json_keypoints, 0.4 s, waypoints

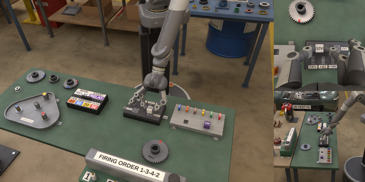R 630 -148 83, 43 -30 -85, -49 -87 6, 20, tips 0 -23 174, 30 99 175, 0 21 177, -30 99 175. Base. Camera 1395 -250 914, -73 4 -68, 12 99 -7
{"arm": {"points": [578.3, -112.7, 185.0, 639.7, -130.9, 81.5, 619.8, -165.9, 83.8], "thumb": [0.0, -22.8, 174.3], "index": [30.3, 99.4, 174.8], "middle": [0.0, 20.8, 176.8], "ring": [-30.3, 99.4, 174.8]}, "base": [0.0, 0.0, 0.000]}

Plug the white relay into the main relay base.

{"arm": {"points": [578.9, -112.2, 183.3, 635.7, -137.0, 79.7, 622.9, -159.2, 81.2], "thumb": [0.0, 13.0, 155.4], "index": [30.3, 99.2, 174.9], "middle": [0.0, -31.8, 142.0], "ring": [-30.3, 99.2, 174.9]}, "base": [0.1, 0.0, 0.000]}
